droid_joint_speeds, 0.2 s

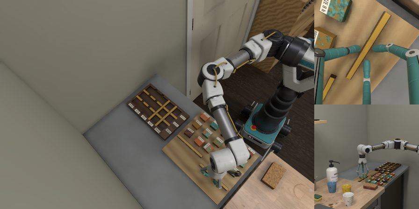R joints 104 23 -99 77 99 -86 62, 705 -104 30, 0 0 -100, 99 -16 0, 29, tips 0 -21 200, 18 11 199, -18 11 199. Torso joints 288. Base. Camera 965 -90 1145, -33 -37 -87, -61 79 -11

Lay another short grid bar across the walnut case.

[-0.03, -0.01, 0.00, -0.01, -0.02, 0.02, 0.00, 0.83, 0.000, 0.000, 0.000, 0.000, 0.000, 0.000, 0.000, 0.000, 0.000, 0.000, 0.000, 0.000, 0.00]
